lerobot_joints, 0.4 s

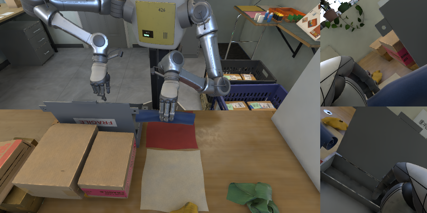R joints 91 61 -110 139 32 -64 107, 537 -121 183, 0 0 -100, 98 18 0, 23, tips 14 23 134, 16 78 135, 7 47 80, -11 43 71. L joints 26 29 -38 129 -7 -98 57, 597 183 182, 31 5 -95, -94 -15 -31, 41, tips 12 -8 134, 25 -65 136, 7 -65 136, -11 -66 132. Torso joints 699. Base. Camera 1047 298 682, -69 -21 -69, -28 96 -1
{"right_j1.pos": 91.2, "right_j2.pos": 61.2, "right_j3.pos": -110.2, "right_j4.pos": 138.7, "right_j5.pos": 31.6, "right_j6.pos": -64.3, "right_j7.pos": 107.3, "right_grip.pos": 23, "right_thumb_x.pos": 14.1, "right_thumb_y.pos": 23.1, "right_thumb_z.pos": 133.9, "right_index_x.pos": 16.5, "right_index_y.pos": 78.4, "right_index_z.pos": 135.2, "right_middle_x.pos": 6.8, "right_middle_y.pos": 47.0, "right_middle_z.pos": 80.3, "right_ring_x.pos": -10.6, "right_ring_y.pos": 43.1, "right_ring_z.pos": 71.2, "left_j1.pos": 26.4, "left_j2.pos": 28.9, "left_j3.pos": -37.8, "left_j4.pos": 129.0, "left_j5.pos": -6.6, "left_j6.pos": -98.5, "left_j7.pos": 56.5, "left_grip.pos": 40, "left_thumb_x.pos": 11.6, "left_thumb_y.pos": -8.0, "left_thumb_z.pos": 133.8, "left_index_x.pos": 25.1, "left_index_y.pos": -65.4, "left_index_z.pos": 136.1, "left_middle_x.pos": 7.1, "left_middle_y.pos": -65.5, "left_middle_z.pos": 135.9, "left_ring_x.pos": -11.0, "left_ring_y.pos": -65.8, "left_ring_z.pos": 132.0, "t1.pos": 698.7, "forward.pos": 0.0, "left.pos": 0.0, "turn_left.pos": 0.0}

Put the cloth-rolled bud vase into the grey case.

{"right_j1.pos": 91.2, "right_j2.pos": 61.2, "right_j3.pos": -110.2, "right_j4.pos": 138.7, "right_j5.pos": 31.6, "right_j6.pos": -64.3, "right_j7.pos": 107.3, "right_grip.pos": 23, "right_thumb_x.pos": 14.3, "right_thumb_y.pos": 22.4, "right_thumb_z.pos": 133.9, "right_index_x.pos": 16.4, "right_index_y.pos": 78.5, "right_index_z.pos": 135.2, "right_middle_x.pos": 6.7, "right_middle_y.pos": 46.7, "right_middle_z.pos": 80.3, "right_ring_x.pos": -10.6, "right_ring_y.pos": 43.1, "right_ring_z.pos": 71.3, "left_j1.pos": 26.4, "left_j2.pos": 28.9, "left_j3.pos": -37.8, "left_j4.pos": 129.1, "left_j5.pos": -6.5, "left_j6.pos": -98.5, "left_j7.pos": 56.5, "left_grip.pos": 26, "left_thumb_x.pos": 14.6, "left_thumb_y.pos": -41.0, "left_thumb_z.pos": 128.8, "left_index_x.pos": 22.7, "left_index_y.pos": -49.5, "left_index_z.pos": 130.1, "left_middle_x.pos": 6.4, "left_middle_y.pos": -55.6, "left_middle_z.pos": 132.0, "left_ring_x.pos": -11.8, "left_ring_y.pos": -60.2, "left_ring_z.pos": 130.2, "t1.pos": 698.7, "forward.pos": 0.0, "left.pos": -0.1, "turn_left.pos": 0.0}
